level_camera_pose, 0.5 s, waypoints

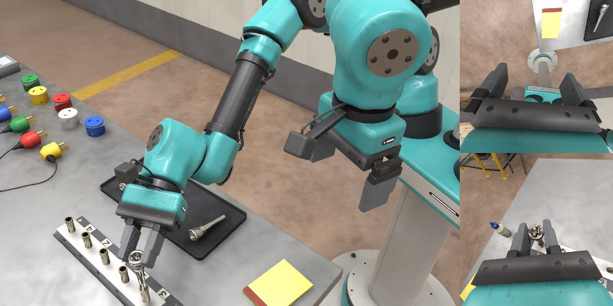R -139 538 412, -24 43 -87, -96 0 27, 26. L 153 376 420, 0 100 0, -46 0 89, 94. Camera 681, 0 63 78, 100 0 0
R465635353476543413404500527026 L538594355500600500454500589094

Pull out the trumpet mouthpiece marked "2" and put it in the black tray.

R465630354475543413404500528015
